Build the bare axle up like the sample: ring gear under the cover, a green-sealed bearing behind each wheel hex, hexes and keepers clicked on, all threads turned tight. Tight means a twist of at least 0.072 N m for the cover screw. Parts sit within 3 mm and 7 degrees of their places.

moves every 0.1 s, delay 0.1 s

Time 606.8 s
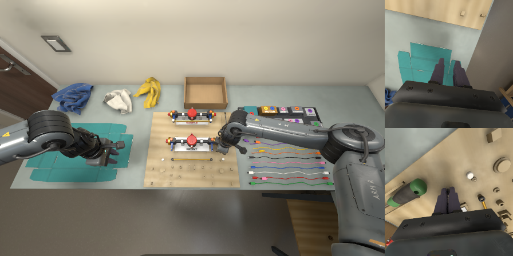C565 R538692309497600502465501406007e602591284 L418655288500600500500500400025e363561247 E500566

R501490500499495500500
R501489501500487500500
R502492499500477500500
R503495498500471500500
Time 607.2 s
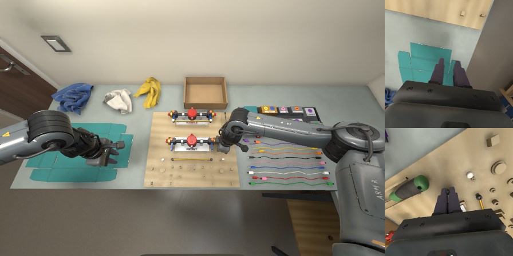C565 R538688309496600501480500402007e603588284 L418655288500600500500500400025e363561247 E500566

R503496499500468500500e501489502
R503496499500468500500e499488503
R504496499500468500500e501488502
R505497499500468500500
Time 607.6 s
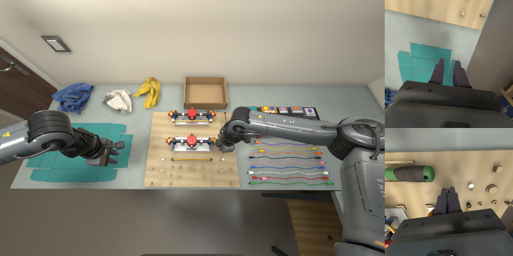C565 R539686309496600499528500404007e603584285 L418655288500600500500500400025e363561248 E500566

R505497499500468500500
R505498499500467500500
R505498499500467500500
R506499498500468500500
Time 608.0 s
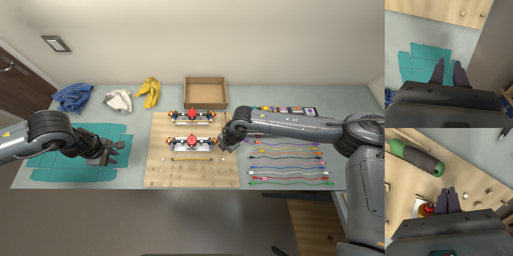C565 R542685308497600497571500430007e603580286 L418655288500600500500500400025e363561247 E500566

R506499499500468500500
R506500498500468500500e498491502
R505500498500468500500e498490502
R505500499500467500500e498491502
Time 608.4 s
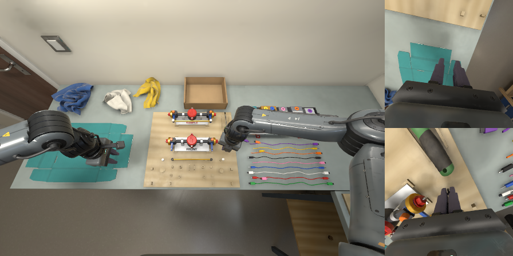C565 R544685307499600496596500472007e603577286 L418655288500600500500500400025e363561248 E500566

R506501499500467500500e498491502
R506501499500468500500
R506502499500468500500
R505503499500468500500
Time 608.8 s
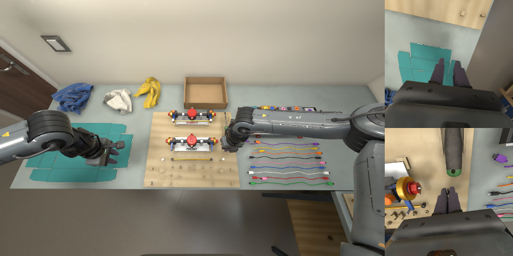C565 R547685307501600496599500516007e602573287 L418654288500600500500500400025e363560247 E500566

R504503499500468500500
R504503500500468500500e503503498
R504504500500468500500
R504505499500470500500
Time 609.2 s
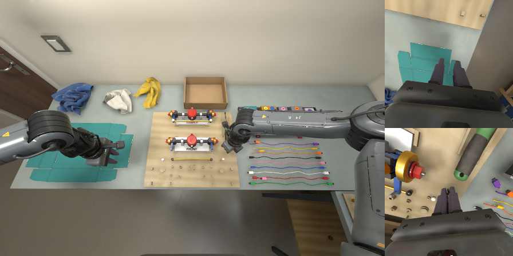C565 R549687307503600497575500566007e602574287 L418655288500600500500500400025e363561248 E500566

R502505500500475500500e501506499
R501508500500484500500e502513498
R501511499500493500500
R500509499
